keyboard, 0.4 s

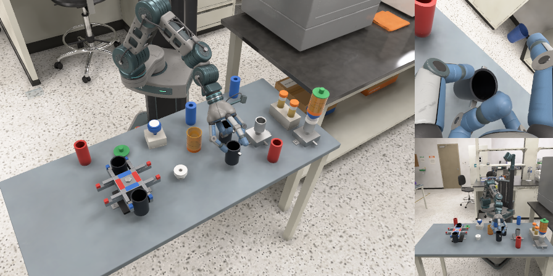R 130 942 864, 39 65 -65, -86 0 -51, 47, tips 0 -33 157, 93 0 158, 0 33 158, 24 0 99. Base. Camera 1055, 3 73 69, 100 -4 0

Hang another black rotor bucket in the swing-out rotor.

> a44 r64 s18 e3 x15
